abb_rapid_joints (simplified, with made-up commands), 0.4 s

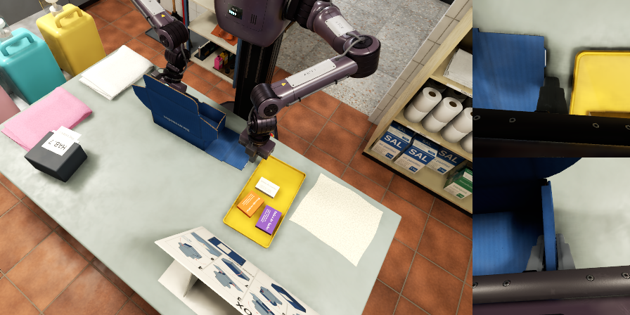R joints 98 33 -110 114 -67 -29 169, 505 -102 881, 50 0 -87, -1 -100 0, 13. L joints 106 48 -120 94 -72 9 130, 507 276 872, 0 0 -100, 9 100 0, 0. Torso joints 689. Base. Camera 1046 426 1749, -49 -19 -85, -49 86 9
T_ROB_R: MoveAbsJ [98.3,33.3,-110.2,114.1,-67.1,-29.5,168.9], v10, fine, tool0;
T_ROB_R: g_MoveTo 12.8;
T_ROB_L: MoveAbsJ [106.3,47.5,-119.7,94.0,-71.5,9.4,130.2], v10, fine, tool0;
T_ROB_L: g_MoveTo 0.0;
Set_torso [689.0];
Set_base [0.0,0.0,0.0];

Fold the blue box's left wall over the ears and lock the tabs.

T_ROB_R: MoveAbsJ [97.5,32.9,-111.0,113.6,-66.1,-31.3,168.7], v10, fine, tool0;
T_ROB_R: g_MoveTo 12.7;
T_ROB_L: MoveAbsJ [108.4,56.2,-120.3,105.5,-64.1,-1.1,132.9], v150, fine, tool0;
T_ROB_L: g_MoveTo 0.1;
Set_base [0.1,0.1,0.0];
